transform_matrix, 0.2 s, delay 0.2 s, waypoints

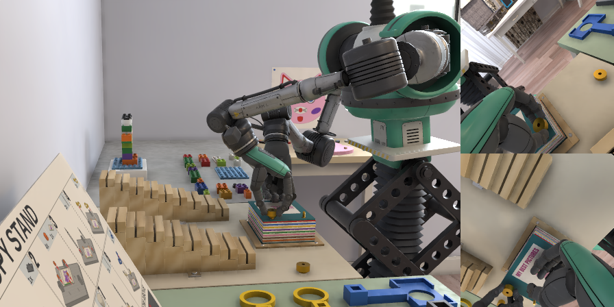R 365 156 94, 14 93 -35, 0 -35 -94, 14, tips 15 32 124, 21 61 125, 4 61 125, -13 62 121, -28 64 110. L 388 251 76, 1 0 -100, 98 -18 1, 16, tips 17 -32 124, 24 -63 124, 6 -63 125, -10 -43 56, -22 -42 51. Base. Camera 663 1334 391, -17 -97 -17, -99 17 1
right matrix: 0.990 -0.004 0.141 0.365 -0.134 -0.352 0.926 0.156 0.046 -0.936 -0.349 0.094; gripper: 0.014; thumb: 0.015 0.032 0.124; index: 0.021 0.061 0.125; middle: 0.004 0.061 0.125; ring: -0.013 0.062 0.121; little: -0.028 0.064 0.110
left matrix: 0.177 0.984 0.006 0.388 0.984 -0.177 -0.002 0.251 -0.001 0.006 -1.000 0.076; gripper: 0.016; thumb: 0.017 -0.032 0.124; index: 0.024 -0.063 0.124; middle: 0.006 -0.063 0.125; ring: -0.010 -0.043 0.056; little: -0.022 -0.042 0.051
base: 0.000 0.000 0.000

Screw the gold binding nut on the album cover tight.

right matrix: 0.990 -0.001 0.141 0.365 -0.133 -0.348 0.928 0.156 0.048 -0.938 -0.345 0.090; gripper: 0.018; thumb: 0.015 0.033 0.124; index: 0.021 0.062 0.125; middle: 0.004 0.068 0.126
left matrix: 0.569 0.822 0.007 0.387 0.822 -0.569 0.004 0.252 0.007 0.004 -1.000 0.077; gripper: 0.013; thumb: 0.017 -0.031 0.123; index: 0.024 -0.064 0.124; middle: 0.005 -0.063 0.125; ring: -0.010 -0.043 0.055; little: -0.021 -0.042 0.052
base: 0.001 0.000 -0.001
